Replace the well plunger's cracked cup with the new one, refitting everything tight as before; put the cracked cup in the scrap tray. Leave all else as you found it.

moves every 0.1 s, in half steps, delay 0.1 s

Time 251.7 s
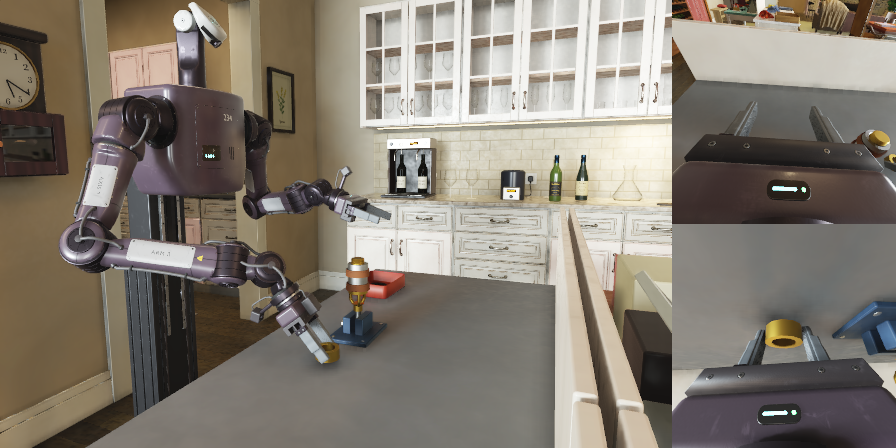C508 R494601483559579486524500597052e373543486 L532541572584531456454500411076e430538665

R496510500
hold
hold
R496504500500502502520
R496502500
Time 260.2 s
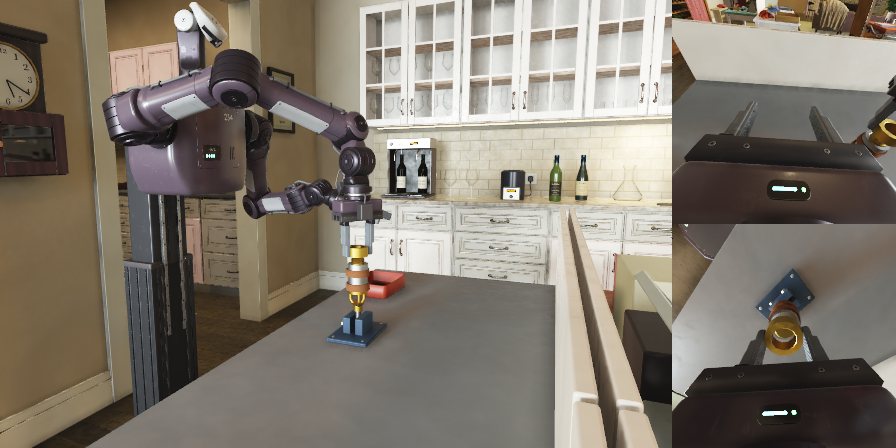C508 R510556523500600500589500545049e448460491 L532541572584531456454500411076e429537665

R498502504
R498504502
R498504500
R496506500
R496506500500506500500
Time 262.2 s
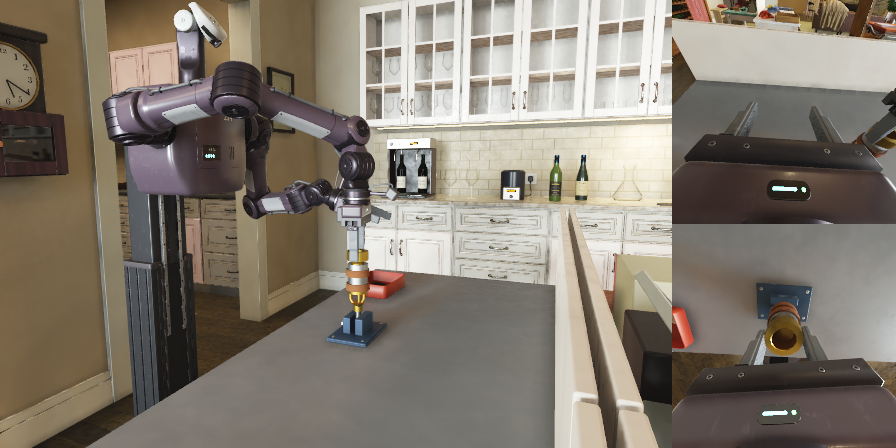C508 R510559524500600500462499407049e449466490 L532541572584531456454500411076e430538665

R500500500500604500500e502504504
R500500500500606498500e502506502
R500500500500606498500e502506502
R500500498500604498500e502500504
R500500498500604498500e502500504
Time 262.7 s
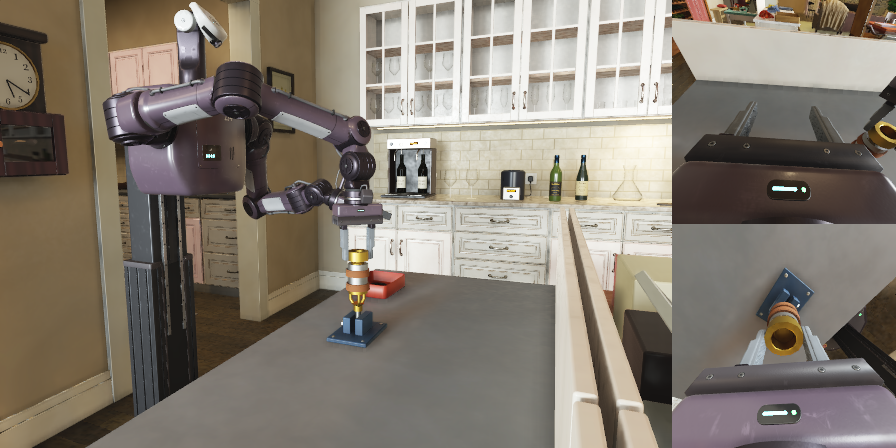C508 R510559524499600500400499493049e449466490 L532541572584531456454500411076e429538665

R500500498500604498500e502500504
R500500498500604498500e502500504
R498500498500604498500e502504502
R498500498500604498500e502504502
R498500498500604498500e502504502
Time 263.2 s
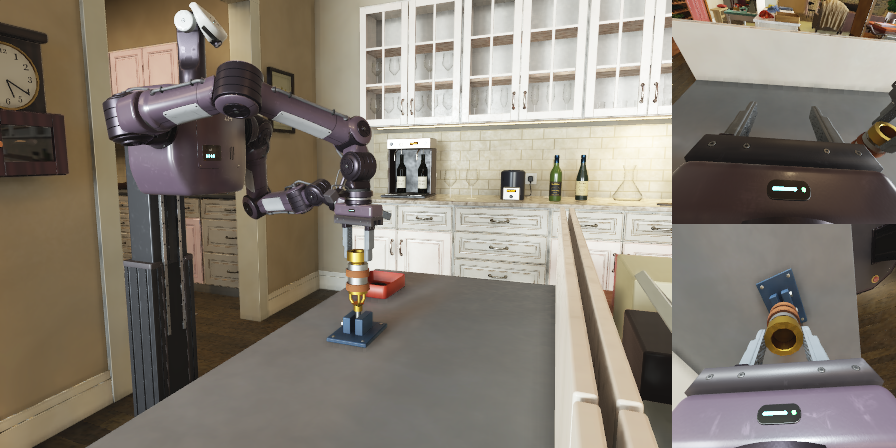C508 R511559524499600500440499580049e449466490 L532541572584531456454500411076e430538665

R498500498500604498500e502504502
R498500500500604500500e502502504
R496500500500602500500
R496500500500590500500
R496500500500574500500
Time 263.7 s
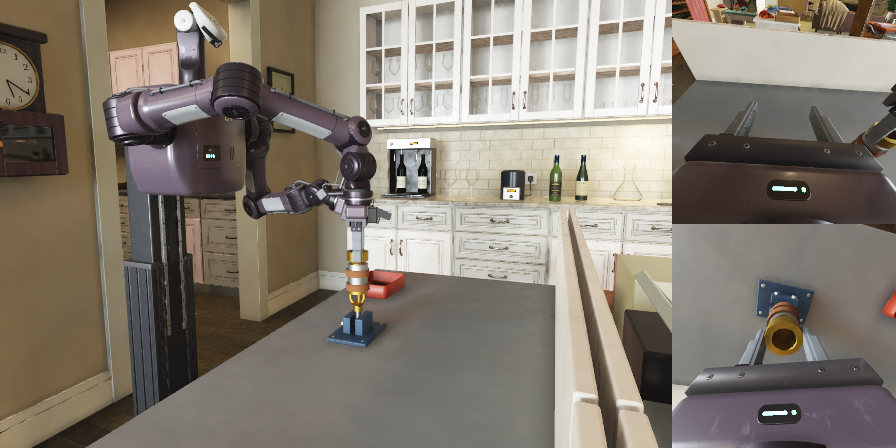C508 R511559524500600501525500597049e449467490 L532541572584531456454500411076e429538665

R496500500498544500500
hold
R496500502500502500500
hold
R498498500
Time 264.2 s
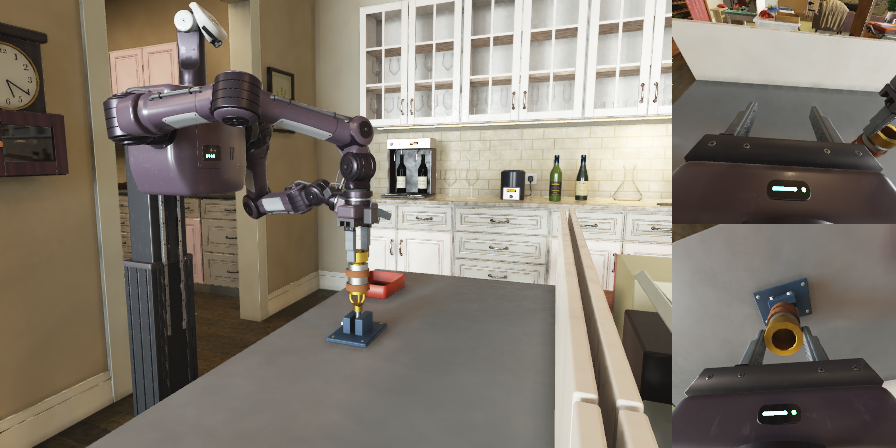C508 R511559524500600501558500582049e449470488 L532541572584531456454500411076e429538665

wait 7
R498498500500500500511
hold
R496500502500502500500
hold
hold
hold
R496498498498494500500
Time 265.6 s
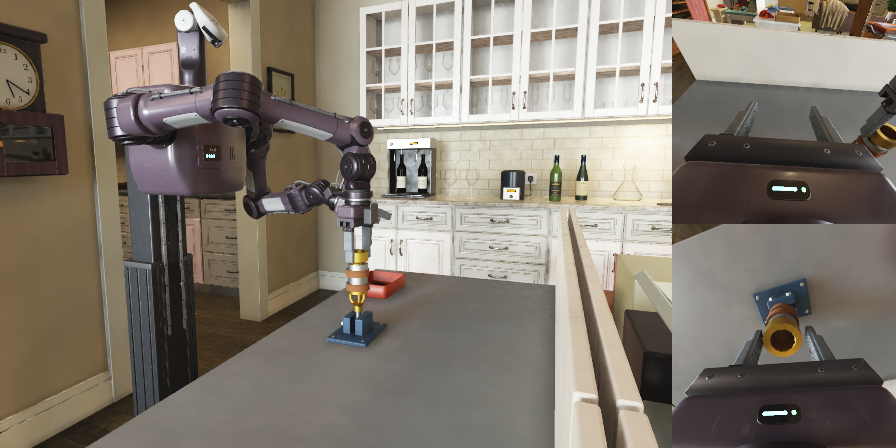C508 R511559524500600501558500581060e449470489 L532541572584531456454500411076e429538665

R496498498498466500500
R498498498500434500500
R498496500502412500500
R496496500500400500500e500472510
R496498498500394498500
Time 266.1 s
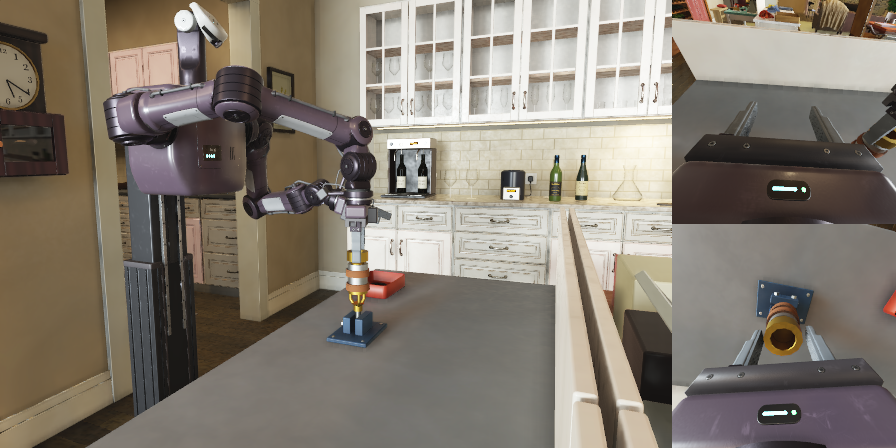C508 R511559524500600500497500600060e449466490 L532541572584531456454500411076e429538665

R496498498500394500500
R496498500500394500500e502472518
R498496500500394500500
R496496500500394500500
R496498500500394500500
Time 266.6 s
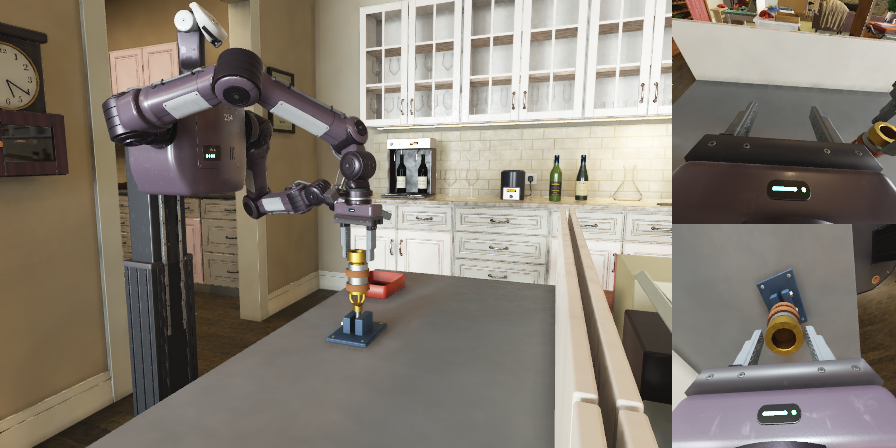C508 R511559524500600500413500550060e449458494 L532541572584531456454500411076e429538665

R496500498500394500500e500472522
R498498498500394500500e500480518
R498498500500394498500e500496506
R498500500500394498500e500500502
R498498498500396500500e502502502
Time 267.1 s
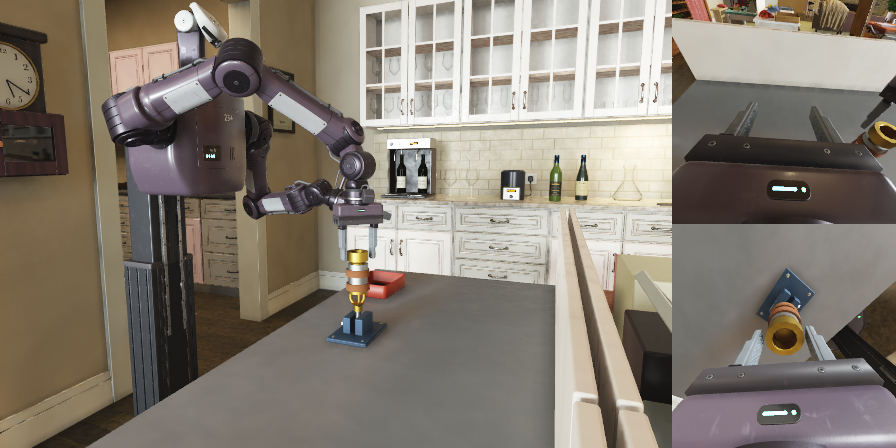C508 R511559524500600500408500461060e448454497 L532541572584531456454500411076e429538665

R496498500500394500500e502504502
R496498500500394500500e502504502
R496498498500394500500e502502502
R498498498500394500500e502500504
R496500500500394500500e502502504
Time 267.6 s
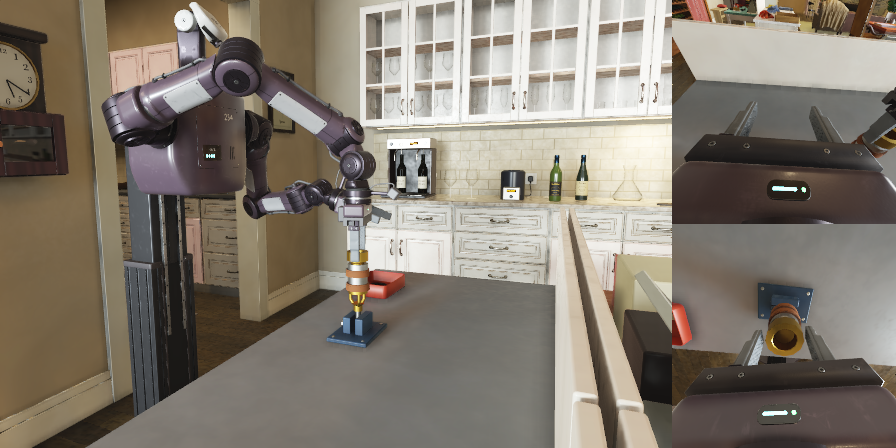C508 R511559524500600500496500400060e448453497 L532541572584531456454500411076e429537665

R498498500500394500500e500502502
R498498498500394500500e502504502
R498498498500394500500e502504502
R496498500500394500500e502506500
R496498500500394500500e500500502
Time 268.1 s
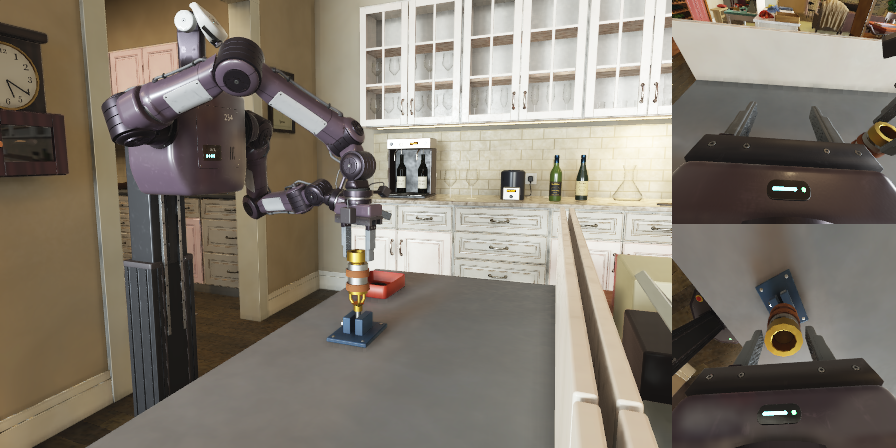C508 R511559524500600500583500444060e448453497 L532541572584531456454500411076e429538665

R496500498500394500500e502500504
R498500500500394500500e502502504
R498498500500396500500
R498498498500406500500
R496498500500424500500
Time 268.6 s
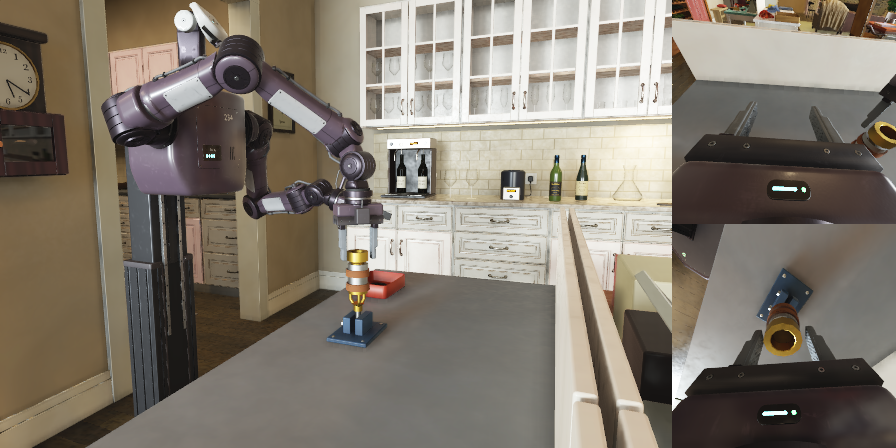C508 R511559524500600500595500531060e448452498 L532541572584531456454500411076e429538665

R496498500500456500500
hold
hold
R498498498500500500486
hold
